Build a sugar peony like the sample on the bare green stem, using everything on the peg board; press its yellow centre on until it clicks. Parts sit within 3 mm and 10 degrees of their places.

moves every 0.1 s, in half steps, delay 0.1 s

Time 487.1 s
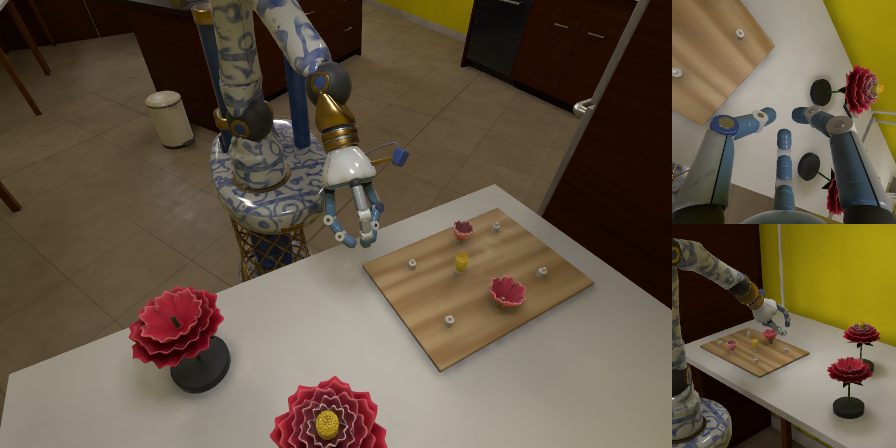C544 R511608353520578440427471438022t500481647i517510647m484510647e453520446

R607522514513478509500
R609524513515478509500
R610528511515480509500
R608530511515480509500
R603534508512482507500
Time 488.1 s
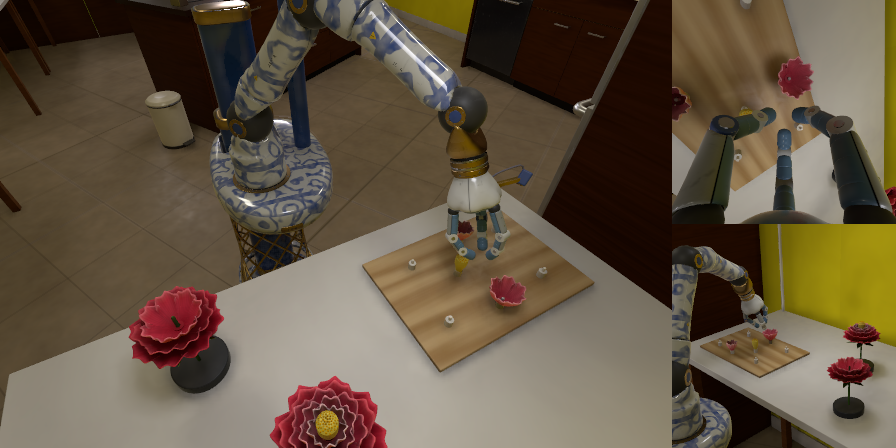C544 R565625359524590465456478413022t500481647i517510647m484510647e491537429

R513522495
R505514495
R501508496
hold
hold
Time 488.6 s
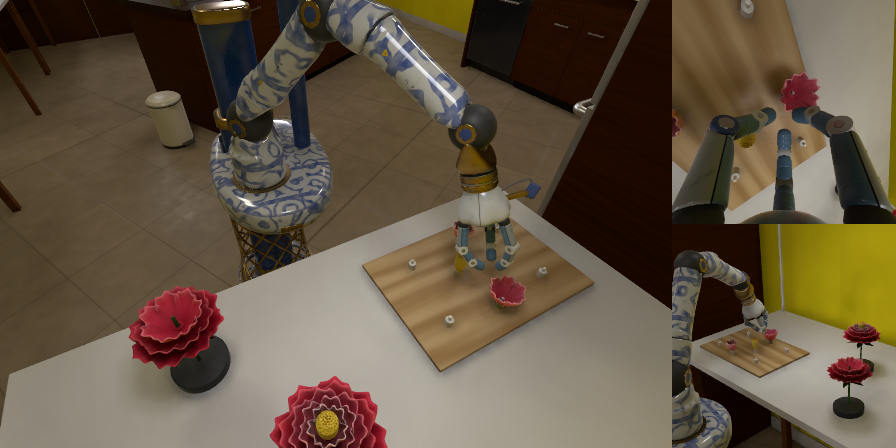C544 R569631357526591466457479412022t500481647i517510647m484510647e495541426

hold
R501510498
R504524493
R508534490
R509536487
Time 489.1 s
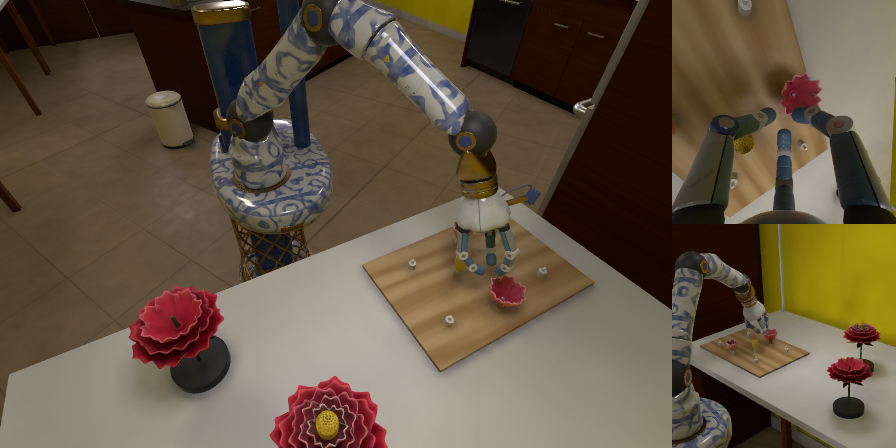C544 R570634356526591466457479412022t500481647i517510647m484510647e496542426

R508530490
R506524490
R502516493
R503512495
hold
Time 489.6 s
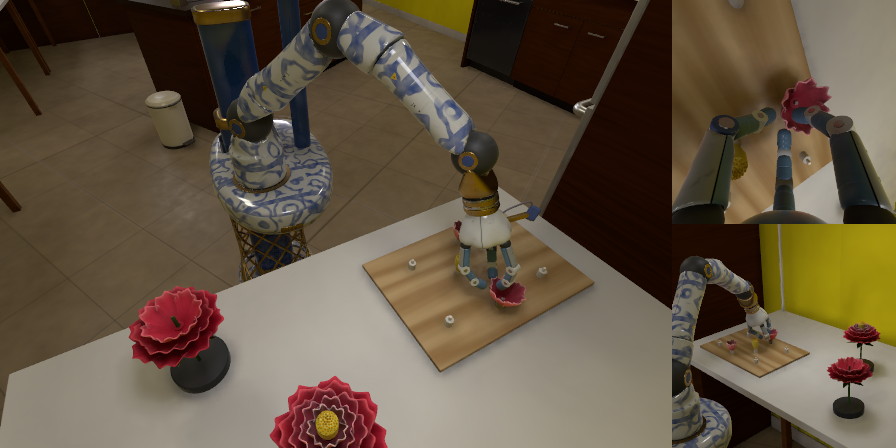C544 R571641354526591466457479412022t500481647i517510647m484510647e500547423

hold
Rt500503500i497498500m502498500
Rt500505500i495497500m504497500
Rt500505500m504497500
Rt500505500i495497500m505497500
Rt500505500i495497500m505497500
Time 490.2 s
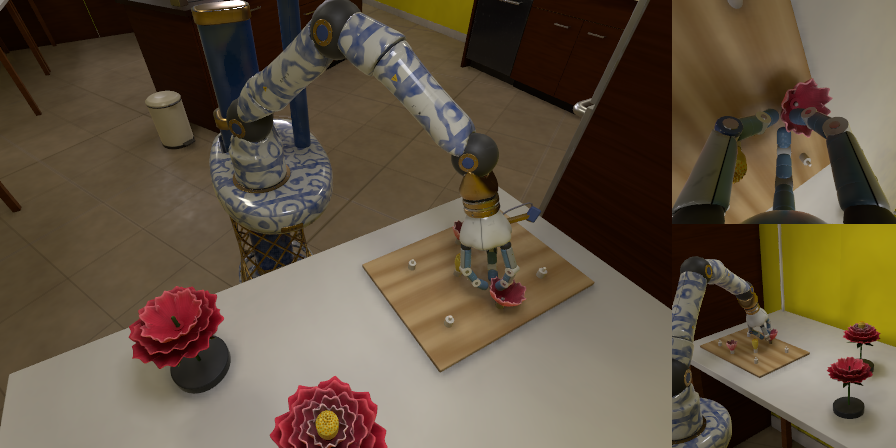C544 R572641354526590466457479412014t500485647i513507647m487508647e500547423

Rt500505500i495497500m505497500
Rt500505500i494497500m505497500
Rt500502500i498499499
Rt500504497i493496495m506497496
Rt500508495i488493492m511494492
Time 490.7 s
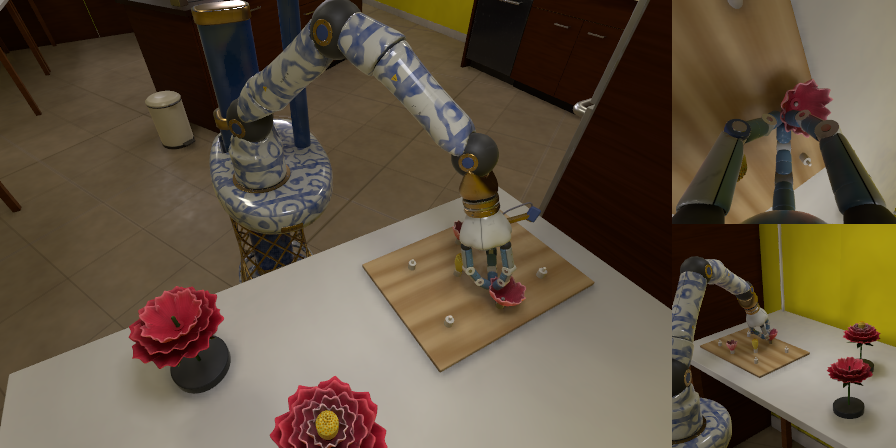C544 R572641354526590466457479412004t500490648i509505648m491505648e500547423

Rt500511494i484491490m514492490
R500496500m513493492
R500492500m513494492
R498486501t500509495i486492491
R498478501
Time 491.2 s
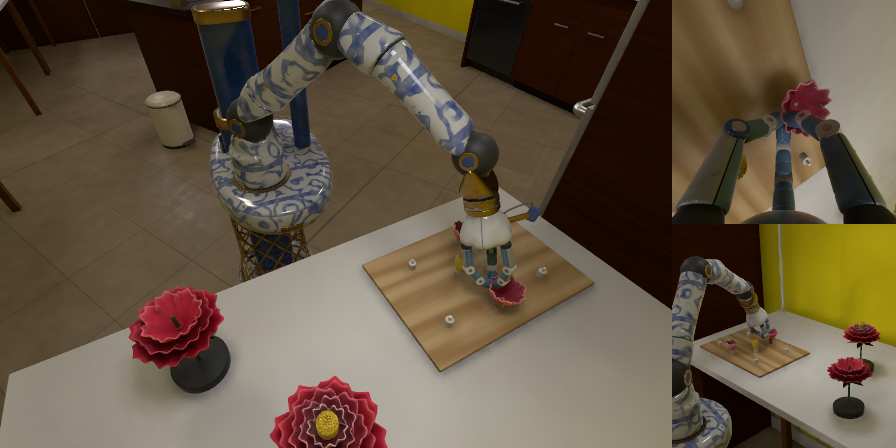C544 R572641354526590466457479412000t500492646i507504647m493503646e500547423

R500470500
R500464500
R500466500
R500470500
R500482500
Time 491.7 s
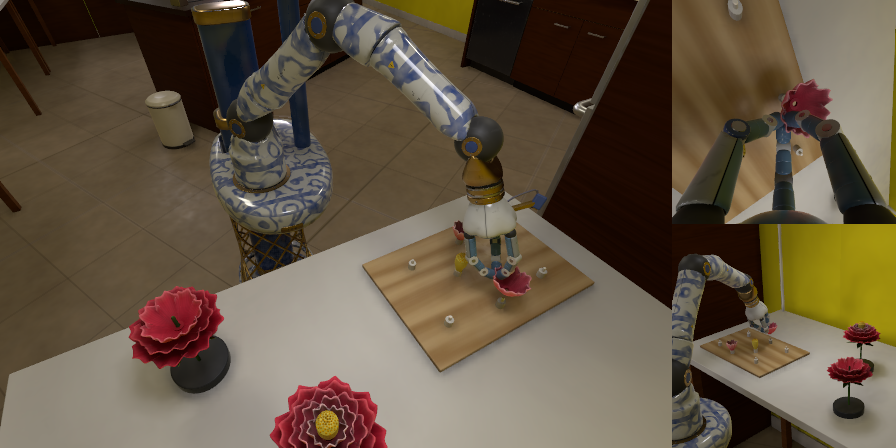C544 R572633354526590466457479412000t500492646i508504647m493503646e498544424

hold
hold
hold
R494484500500502500500
R485468498500504500500
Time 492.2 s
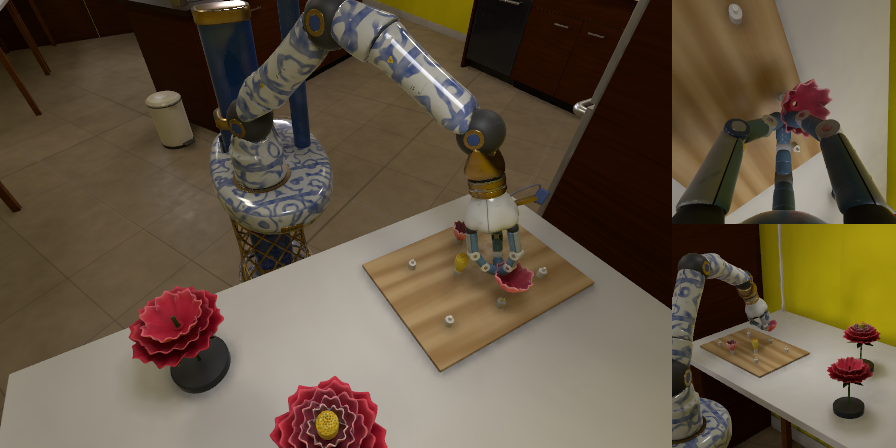C544 R572631354526590466457479412000t500492646i508504647m493503646e497544424

R465458493498508499500
R443454488496512499500m513495492
R422452485493514496500
R405452483488516495500
R398456483486520493500
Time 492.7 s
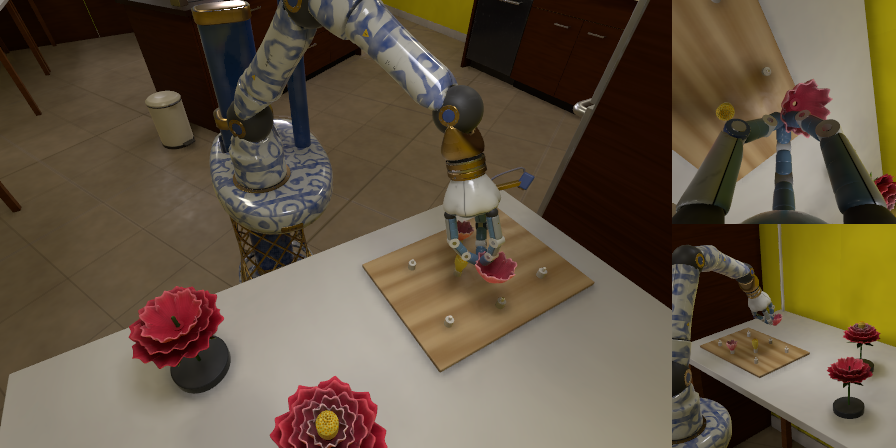C544 R557619351525588460448477418000t500492646i508504647m493504646e489536429

R398462483485522491500
R396466482487522489500
R394468482487522489500
R394472480489524490500
R398474481492526492500
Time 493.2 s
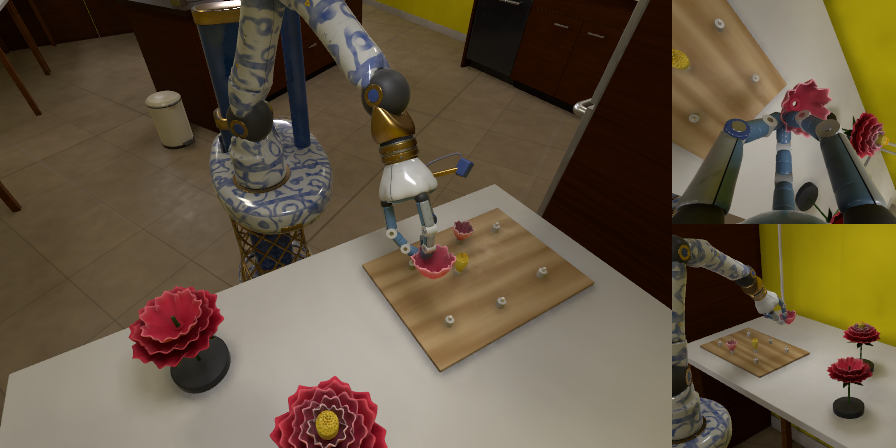C544 R530609346523580444431473433000t500492646i508504647m493504646e471525439

R396474480496528491500
R393474478498528492500
R393476476503530497500
R395478478508530500500
R395478478513532501500
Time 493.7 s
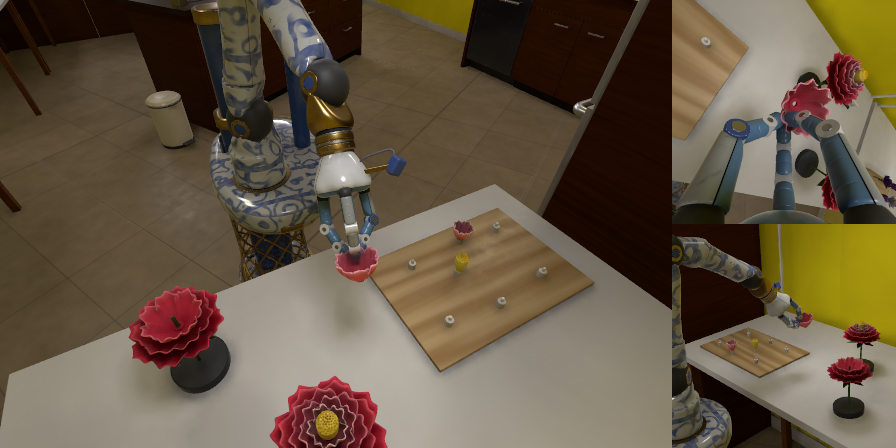C544 R501603341513578438415477453000t500492646i508504647m493504646e456521444

R395480476516532504500
R392482474518532506500m514496492
R395484476519530508500
R393486476519530510500
R393488476517528510500
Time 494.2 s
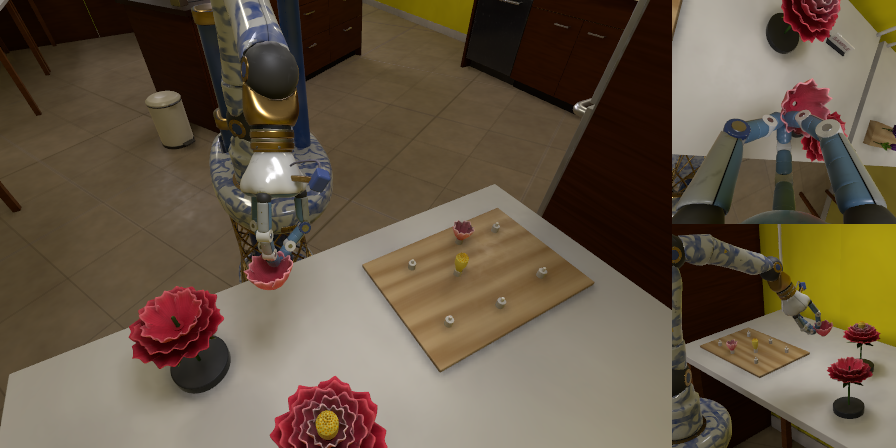C544 R472598335495586449405480475000t500492646i508504647m493504646e452520442

R392492474515526509500e531510469
R393498476512524507500e533512467
R408506480508520506500
R421512483503516505500
R446520489
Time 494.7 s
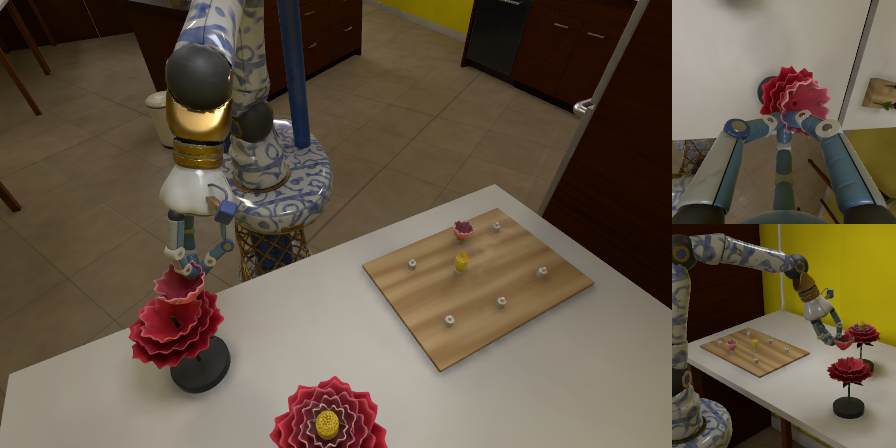C544 R445598330481590462403476492000t500492646i508504647m493504646e459523435

R467524494
R485522498
R494518500
R499512498i485491490
R500510500
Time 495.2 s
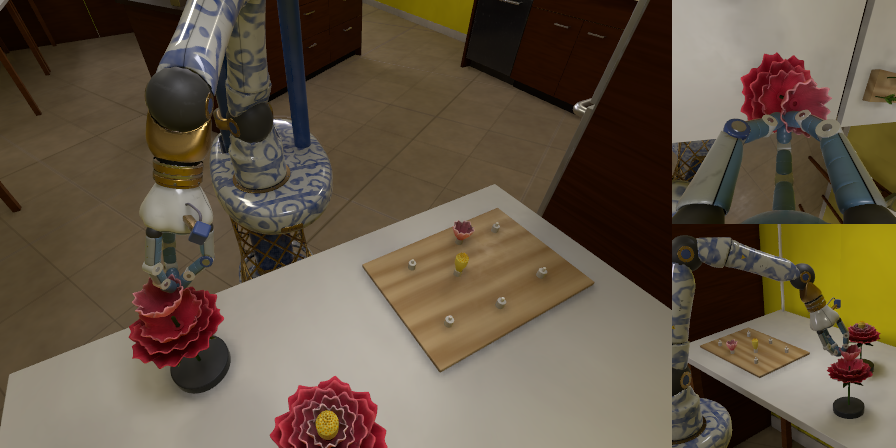C544 R439604329479590462403475494000t500492646i508504647m493504646e460524431

hold
hold
hold
R500502500499500498500
R501508502497500497500
R501510502495500497500
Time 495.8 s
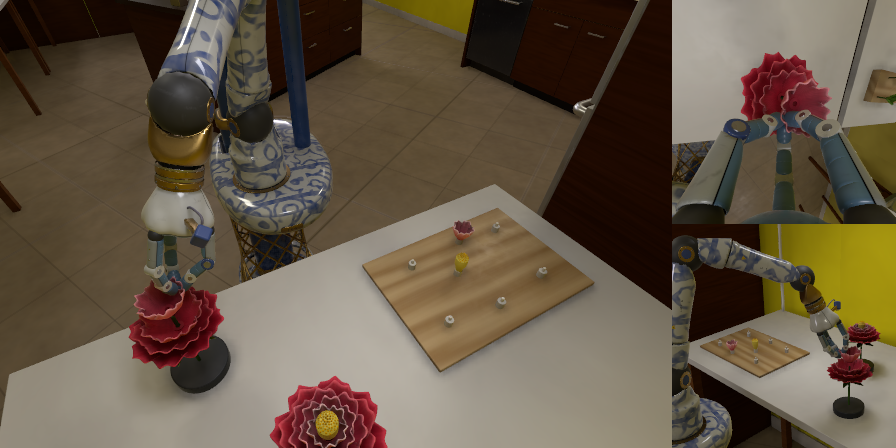C544 R439605329480590462403476494000t500492646i508504647m493504646e460524430

R500510500
R500512500
R500512500
R500510500
R500510500
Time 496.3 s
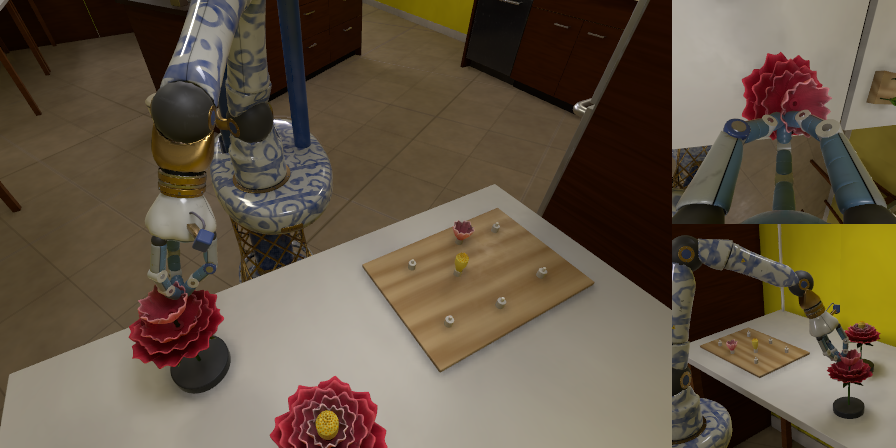C544 R439608329481590460403477495000t500492646i508504647m493504646e460524430

R500510500
R501512502
R500512500
R500510500
R500508500
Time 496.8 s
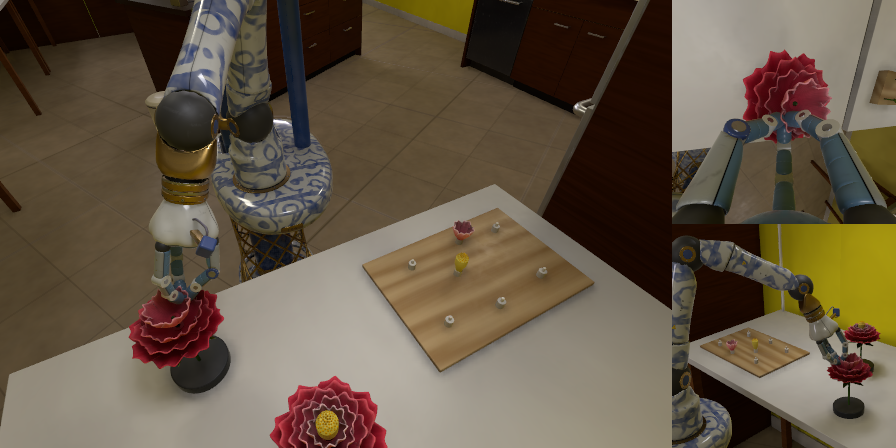C544 R439611329481590460403477495000t500492646i508504647m493504646e461524429

hold
hold
hold
Rt500504498i492496495m507498497
Rt500499500i499500500m501500500
Ri501500500m499500500
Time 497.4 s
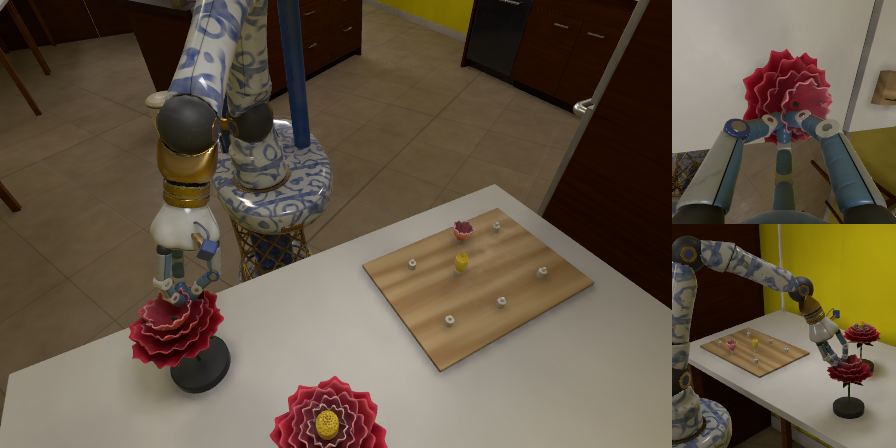C544 R439612329481590460403477495001t500492646i508504647m493504646e461525429

Rt500499500i501500500m499501500
Rt500498499i501501499m498501499
Rt500497499i502501499m498502499
Rt500494500i505503499m495503500
Ri504503500
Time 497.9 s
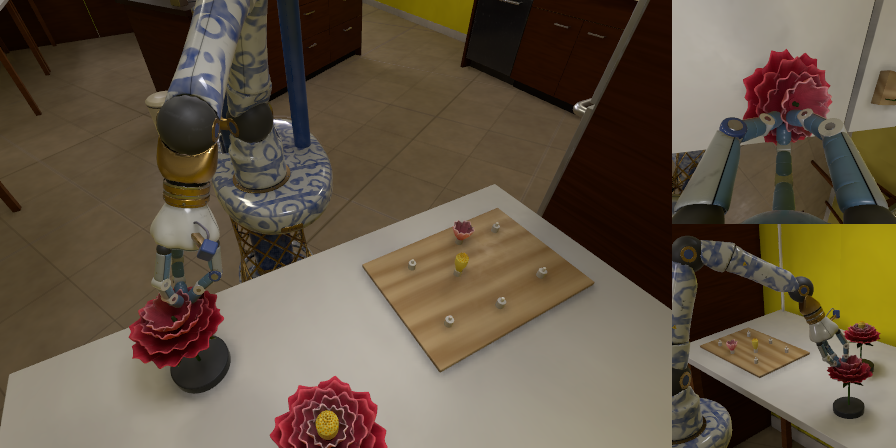C544 R439612329481590460403477495006t500489645i510506647m491505646e461525429

Rt500497501
Ri501501500m498501501
hold
hold
hold
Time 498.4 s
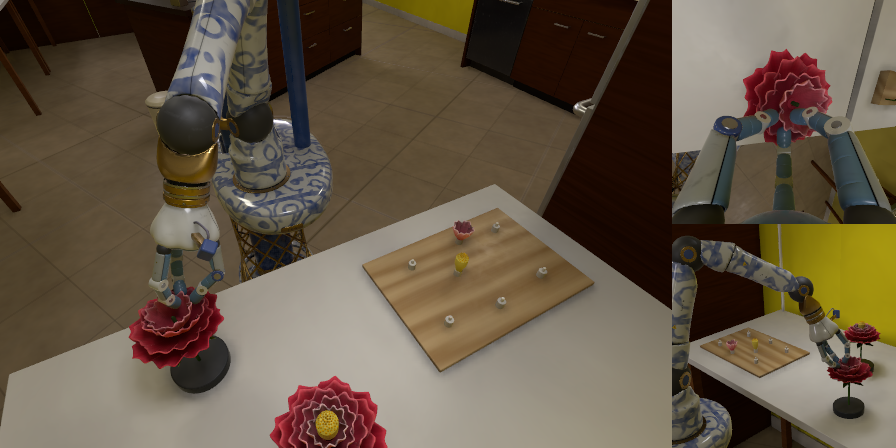C544 R439612329481590460403477495016t500484646i514508647m487508647e461525429

R502486506
R507470513
R518456522502496499500
R535450530502490499500t500497500i502501500m497502500
R560462540502482499500t500491500i507504500m492504500
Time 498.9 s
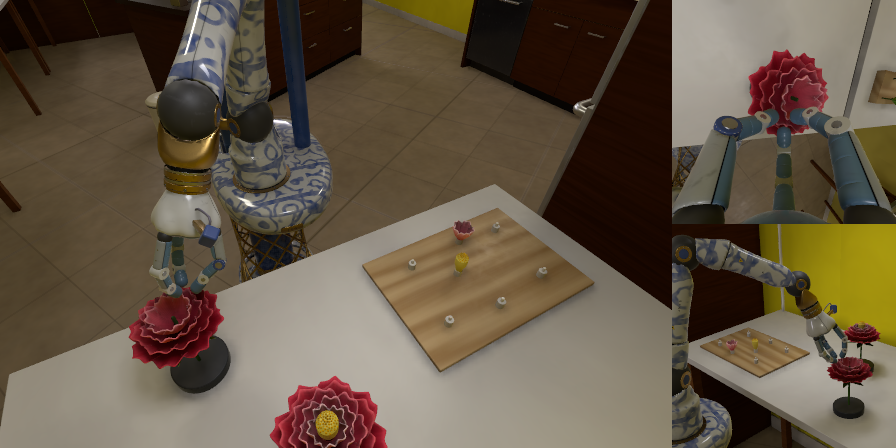C544 R441606331481590460403477494016t500484646i514508646m486508647e458523433

R582476547502476499500t500486500i512506500m488507500
R593490548500472500500t500484500i514508500m486508500
R597498549498470499500
R597502549498466499500
R597506547496464499500
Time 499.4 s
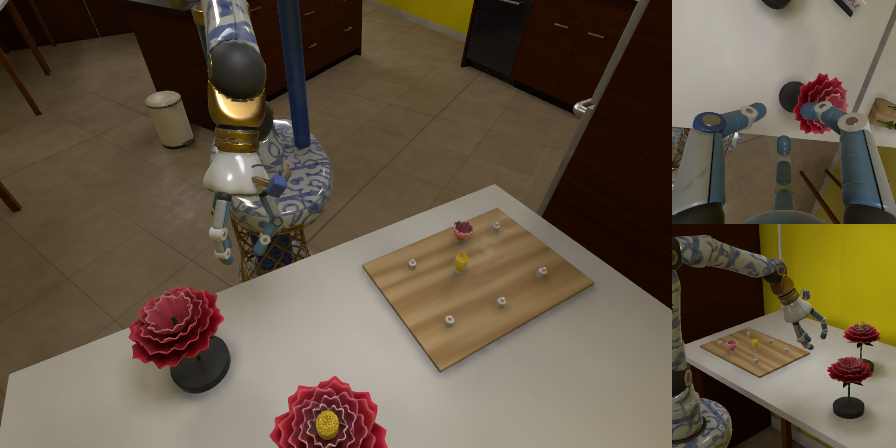C544 R462600343490590456406477473049t500467646i528516646m472516647e446520445

R595508546496464501500
R595510548496462501500
R595512546499462502500
R590514543501462504500
R592514542504462507500
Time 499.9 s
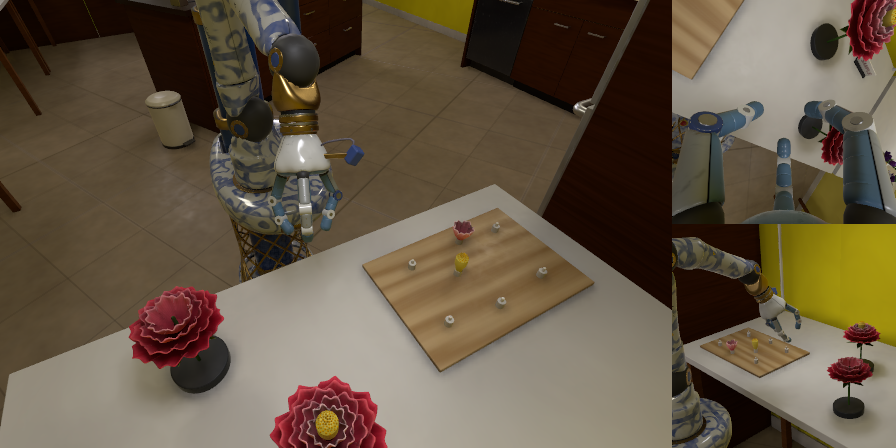C544 R488603355504588452421474445054t500465646i530517646m470517647e442520448

R589514541504464509500
R589516539507464511500
R588516537511464512500
R586516536513466511500
R584518538516468512500
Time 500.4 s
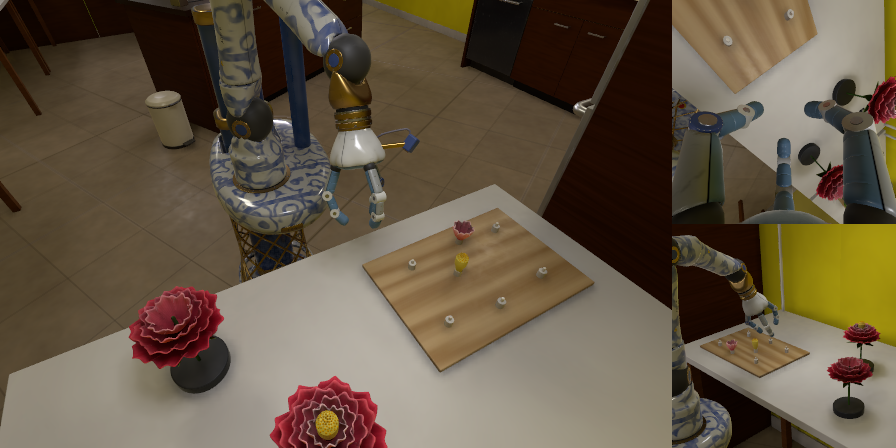C544 R512607366510591460446471421054t500465646i530517646m470517647e453520446

R582520537518470512500
R581520535518470512500e578520490
R583520532520472511500
R585522534520472511500
R585528534520472511500
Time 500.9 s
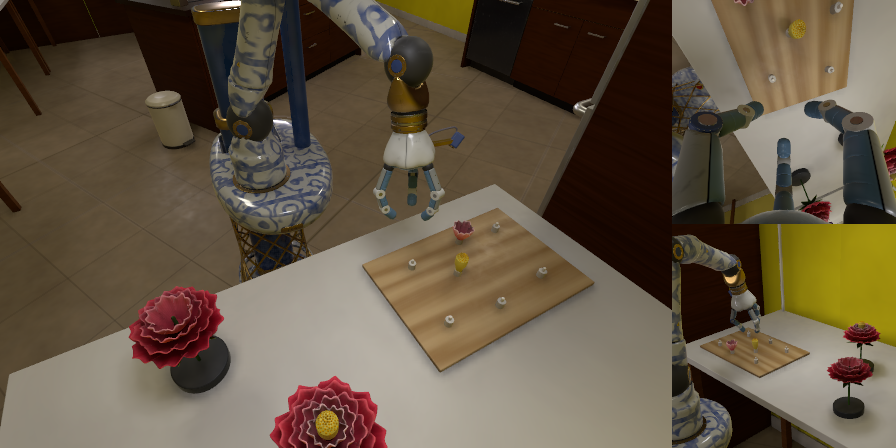C544 R535612376508597477474480406054t500465646i530517646m470517647e473525443

R590532537521472511500
R593536538521472509500
R588540537516474506500
R576542532511478503500
R560542526509484502500
